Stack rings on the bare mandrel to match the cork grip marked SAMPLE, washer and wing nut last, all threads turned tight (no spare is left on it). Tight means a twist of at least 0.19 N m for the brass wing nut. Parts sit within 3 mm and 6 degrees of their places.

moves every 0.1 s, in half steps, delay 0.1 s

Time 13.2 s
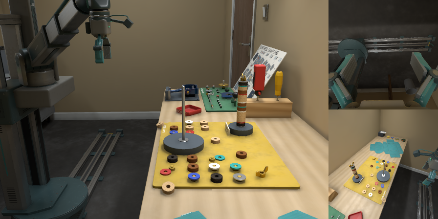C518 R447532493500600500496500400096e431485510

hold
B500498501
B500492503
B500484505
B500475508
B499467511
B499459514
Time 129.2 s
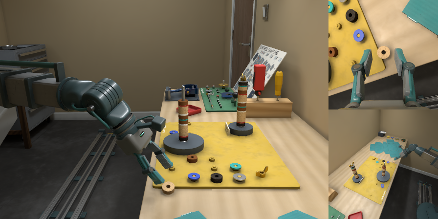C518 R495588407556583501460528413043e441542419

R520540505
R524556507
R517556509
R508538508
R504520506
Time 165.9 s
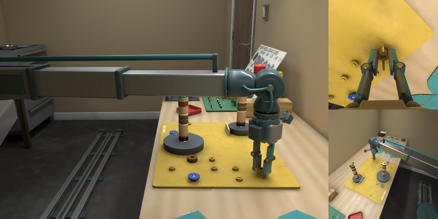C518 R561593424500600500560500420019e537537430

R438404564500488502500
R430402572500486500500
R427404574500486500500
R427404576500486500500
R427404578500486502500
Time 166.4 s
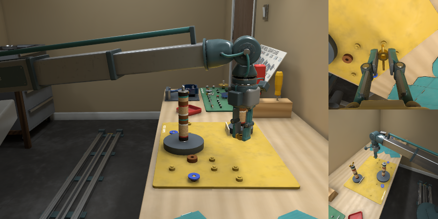C518 R547573438501600500567500426019e522519444

R425404576500486502500
R425404578500486500500
R425408578500484500500
R421412579502482500500
R419418581502480500500
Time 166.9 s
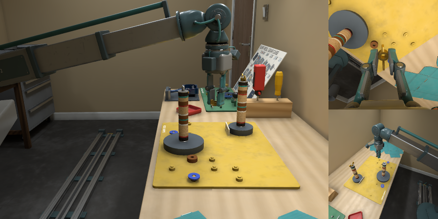C518 R531553455501600500575499434019e507502459

R413430583502476500500
R411442583500472502500
R422462569500474502500
R439478552500478502500
R464490530
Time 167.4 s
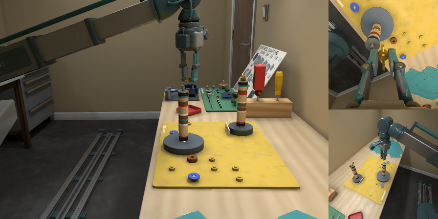C518 R514542470500600500585500448019e491492472

R483496515502492500500
hold
hold
hold
R500510500
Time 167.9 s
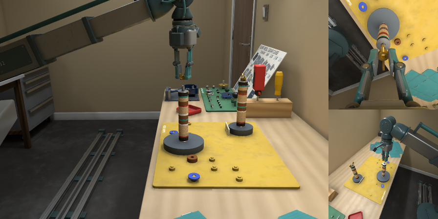C518 R512541472500600501587500451019e488492474

R500518500
R500526500
R500526500498498502500
R500520500498488500500
R502514500498478500500
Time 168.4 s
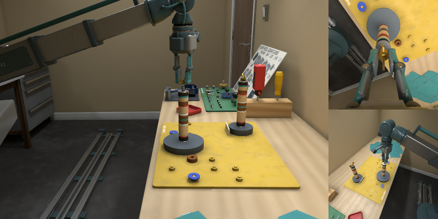C518 R512546472500600500588500453019e489496474

R500508500500468500500
R500506500500460500500
R500504500500456500500
R500504500500454500500
R500506500500454500500
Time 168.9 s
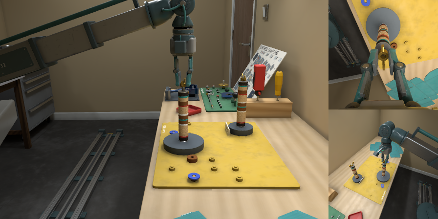C518 R512547472500600500598500479019e488497474

R500508500500456500500
R500512500500470500500
R500510500500484500500
R500508500
hold
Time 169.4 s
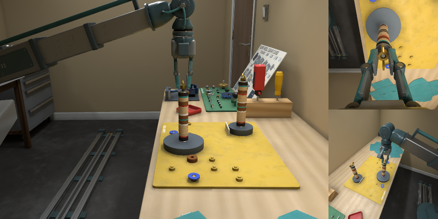C518 R512548472500600500600500499019e488498474

hold
R502502500500522500500
R502502500500548500500
R502502500500586500500
R502502500500616500500
R502502500500636500500
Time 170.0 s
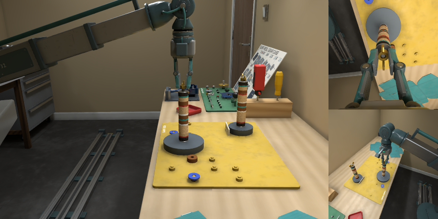C518 R512548472500600500595500469019e488498474

R502502500500642500500
R502502500500644500500
R502502500500644500500
R500502500500644500500
R500502500500644500500
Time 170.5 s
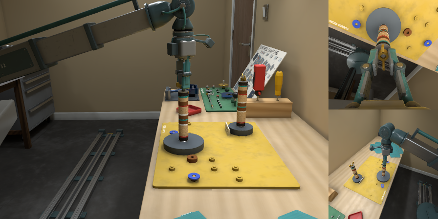C518 R512549472500600500523500403019e488498474

R500502500500644500500
R500502500500644500500
R500502500500642500500
R500502500500642500500
R500502500500644500500
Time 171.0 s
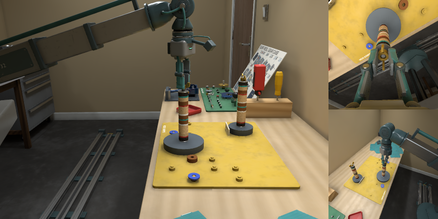C518 R512549472500600500428500430019e488498474

R500502500500644500500
R500502500500644500500
R500500500500644500500
R500500500500644500500
R500500500500644500500
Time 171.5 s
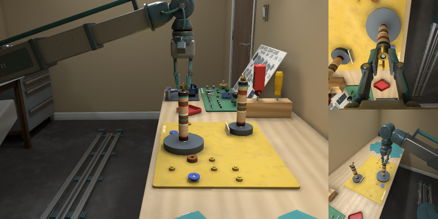C518 R512549472500600500404500526019e488498474

R500500500500644500500
R500500502500640500500
R500500502500620500500
R500500500500592500500
R500500500500556500500
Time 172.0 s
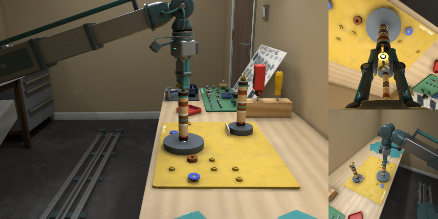C518 R512549472500600500468500595019e488499474

hold
hold
hold
hold
R500500500500500500538
hold
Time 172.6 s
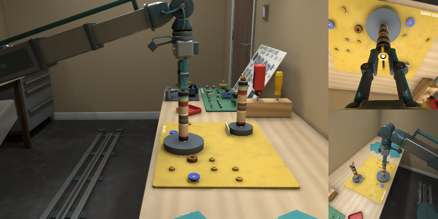C518 R512549472500600500485500599019e488499474

hold
hold
hold
hold
hold
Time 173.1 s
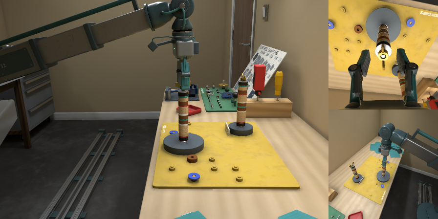C518 R512549472500600500485500599057e488499474

hold
R500500500500488500500
R500500500500464500500
R500500500500430500500
R500500500500396500500
R500500500500372500500
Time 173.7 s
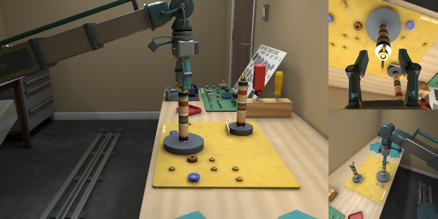C518 R512549472500600500461500592057e488499474

R502500500500362500500
R502500500500358500500
R502500500500356500500
R500500500500356500500
R500500500500356500500
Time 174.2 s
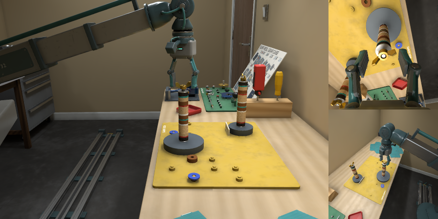C518 R512549472500600500404501528057e488498474

R500500500500358500500
R500500500500356500500
R500500500500356500500
R500500500500356500500
R500500500500358500500
